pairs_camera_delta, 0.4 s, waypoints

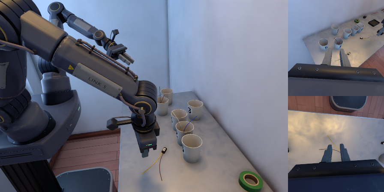R -1 177 562, 0 77 64, -26 -62 74, 22. L -75 -182 909, 75 63 -19, -53 42 -73, 22. Camera 511, -9 -88 -46

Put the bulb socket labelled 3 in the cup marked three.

R: position x=+12 y=+29 z=+18 rotation rx=-10.1 ry=-14.5 rz=-14.9 | L: position x=-48 y=-51 z=+61 rotation rx=-1.4 ry=+3.3 rz=-0.9
